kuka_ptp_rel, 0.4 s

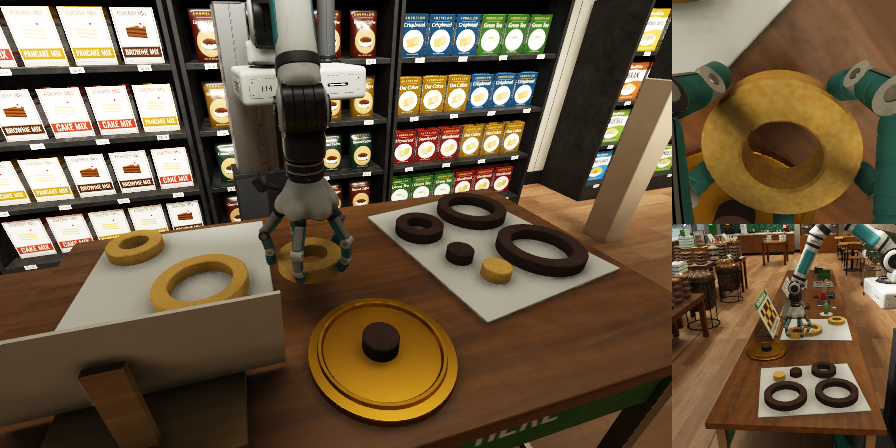R joints 9 46 110 0 25 -85, 535 -72 94, -1 0 -100, 23 97 0, 113, tips 0 -69 147, 58 -20 146, 37 50 147, -37 51 147, -59 -20 146. Torso joints 873. Base. Camera 1014 -205 431, -82 32 -48, 37 93 -1

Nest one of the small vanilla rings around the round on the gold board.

PTP_REL {A1 -4.76, A2 8.29, A3 -18.11, A4 -0.01, A5 9.80, A6 4.78}
GRIP(98.4)
